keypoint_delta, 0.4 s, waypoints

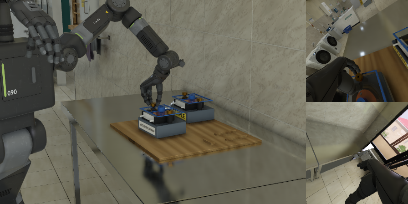R -273 164 1192, 0 100 0, 77 0 -64, 96, tips 15 -12 123, 21 106 124, 4 106 125, -13 107 122, -28 104 102. L -8 493 2028, 0 100 0, 71 0 -71, 30, tips 15 -24 125, 24 -69 125, 7 -70 126, -10 -40 66, -22 -39 59. Camera 616, 0 23 97, 100 2 0

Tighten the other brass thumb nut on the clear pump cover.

R500500500 L501500500491501506508501494t500495500i500503500m499504500r500500500l500500500
